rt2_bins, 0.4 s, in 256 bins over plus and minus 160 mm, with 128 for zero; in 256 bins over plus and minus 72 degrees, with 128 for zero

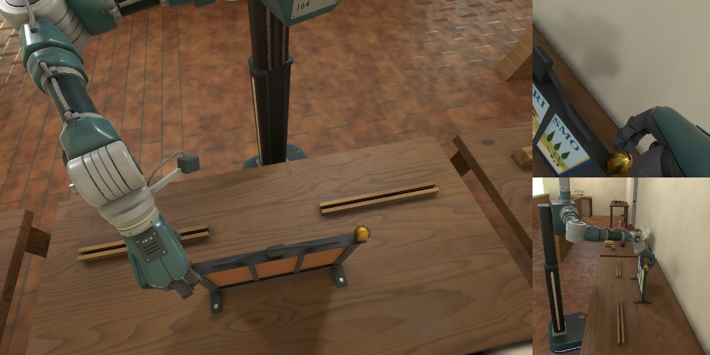R 472 -489 274, -2 -1 -100, 100 0 -2, 32, tips 15 23 125, 23 70 125, 7 70 125, -10 40 66, -21 39 60. Base. Camera 639 -394 775, -45 21 -87, 48 88 -3

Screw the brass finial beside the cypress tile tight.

0 127 128 127 128 128 188 170 128 128 128 128 128 128 128 128 128 128 128 128 128 128 128 128 128 128
